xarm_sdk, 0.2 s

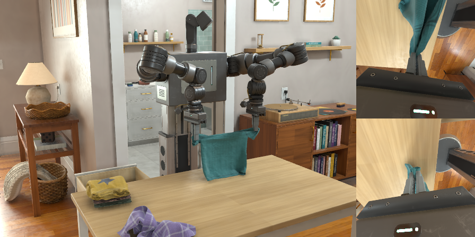R 380 -168 1003, 0 0 -100, -99 -14 0, 5. L 380 180 1002, -1 0 -100, -99 13 1, 3. Base. Camera 1830 -1005 1445, -87 45 -21, 46 89 -1
right.set_servo_cartesian([379.9, -168.0, 1002.5, -179.9, 0.2, -82.1])
right.set_gripper_position(39)
left.set_servo_cartesian([379.6, 179.8, 1001.7, 179.5, -0.3, -97.6])
left.set_gripper_position(25)
base.move(0.0, 0.0, 0.0)

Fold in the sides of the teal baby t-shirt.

right.set_servo_cartesian([381.9, -172.8, 1006.2, -179.8, 0.2, -85.2])
right.set_gripper_position(3)
left.set_servo_cartesian([381.1, 182.4, 1005.4, 179.8, -0.1, -94.5])
left.set_gripper_position(5)
